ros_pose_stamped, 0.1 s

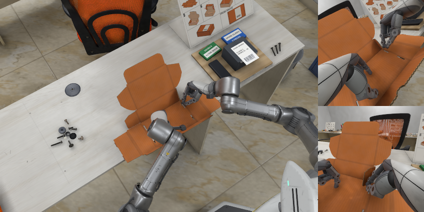R 656 -76 41, -2 54 -84, 100 3 0, 0, tips 18 44 133, 23 54 135, 7 48 67, -11 47 59. L 604 58 20, -11 -14 -98, -95 30 6, 30, tips 13 -18 134, 16 -80 135, 7 -47 81, -11 -44 72. Base. Camera 120 372 1302, 41 -24 -88, -52 -86 -1
right_pose: {position: {x: 0.6561, y: -0.0759, z: 0.0412}, orientation: {x: -0.668, y: -0.688, z: -0.197, w: 0.204}}
right_gripper: {position: 0.0000}
right_thumb: {thumb_x: 0.0175, thumb_y: 0.0437, thumb_z: 0.1331}
right_index: {index_x: 0.0233, index_y: 0.0540, index_z: 0.1351}
right_middle: {middle_x: 0.0068, middle_y: 0.0476, middle_z: 0.0672}
right_ring: {ring_x: -0.0110, ring_y: 0.0468, ring_z: 0.0593}
left_pose: {position: {x: 0.6040, y: 0.0581, z: 0.0201}, orientation: {x: 0.589, y: -0.803, z: 0.025, w: 0.087}}
left_gripper: {position: 0.0298}
left_thumb: {thumb_x: 0.0132, thumb_y: -0.0178, thumb_z: 0.1339}
left_index: {index_x: 0.0163, index_y: -0.0803, index_z: 0.1351}
left_middle: {middle_x: 0.0066, middle_y: -0.0472, middle_z: 0.0806}
left_ring: {ring_x: -0.0108, ring_y: -0.0437, ring_z: 0.0716}
base: {forward: 0.0000, left: 0.0000, turn_left: 0.000}

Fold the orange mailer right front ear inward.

right_pose: {position: {x: 0.6576, y: -0.1012, z: 0.0410}, orientation: {x: -0.672, y: -0.683, z: -0.188, w: 0.217}}
right_gripper: {position: 0.0004}
right_thumb: {thumb_x: 0.0174, thumb_y: 0.0435, thumb_z: 0.1326}
right_index: {index_x: 0.0190, index_y: 0.0545, index_z: 0.1349}
right_middle: {middle_x: 0.0068, middle_y: 0.0480, middle_z: 0.0693}
right_ring: {ring_x: -0.0110, ring_y: 0.0464, ring_z: 0.0618}
left_pose: {position: {x: 0.6039, y: 0.0573, z: 0.0102}, orientation: {x: 0.589, y: -0.802, z: 0.015, w: 0.095}}
left_gripper: {position: 0.0400}
left_thumb: {thumb_x: 0.0136, thumb_y: -0.0176, thumb_z: 0.1339}
left_index: {index_x: 0.0163, index_y: -0.1008, index_z: 0.1357}
left_middle: {middle_x: 0.0066, middle_y: -0.0473, middle_z: 0.0806}
left_ring: {ring_x: -0.0101, ring_y: -0.0431, ring_z: 0.0717}
base: {forward: 0.0001, left: -0.0001, turn_left: 0.000}
